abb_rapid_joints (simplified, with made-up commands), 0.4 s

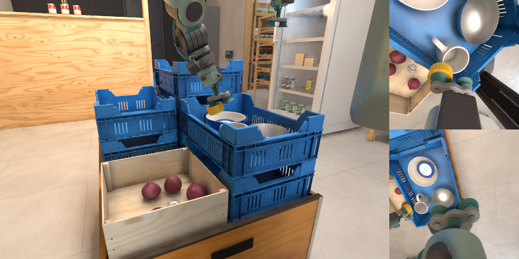R joints 143 0 8 78 13 -65 -5, 624 -215 895, 0 0 -100, 0 -100 0, 40. L joints 118 11 38 94 17 -39 -51, 522 45 682, -21 -37 -90, -78 -49 39, 0. Torso joints 430. Camera 4 342 816, 87 -36 -33, -39 -92 -1
T_ROB_R: MoveAbsJ [142.9,0.3,8.5,77.7,12.7,-64.9,-4.9], v10, fine, tool0;
T_ROB_R: g_MoveTo 40.0;
T_ROB_L: MoveAbsJ [118.3,11.1,38.0,94.0,17.3,-38.8,-51.3], v10, fine, tool0;
T_ROB_L: g_MoveTo 0.0;
Set_torso [430.2];

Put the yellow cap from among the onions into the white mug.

T_ROB_R: MoveAbsJ [142.9,0.3,8.5,77.8,12.7,-64.9,-4.9], v10, fine, tool0;
T_ROB_L: MoveAbsJ [112.5,12.3,45.3,92.4,16.9,-42.0,-36.5], v150, fine, tool0;
